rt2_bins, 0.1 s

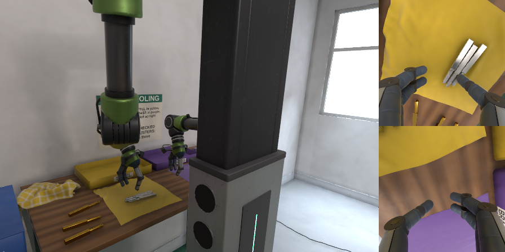R 378 -191 903, 16 -2 -99, 96 -23 16, 30, tips 0 -24 145, 12 23 147, -12 23 146. L 383 46 897, 1 0 -100, -96 -29 -1, 54, tips 0 36 145, 12 -35 147, -12 -35 147. Base. Camera -428 457 1344, 73 -66 -21, -66 -75 4

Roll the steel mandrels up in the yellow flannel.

0 125 127 127 128 126 140 193 128 128 128 128 128 128 128 128 128 124 125 127 128 125 116 145 128 128 128 128 128 128 128 128 128 128 128 128
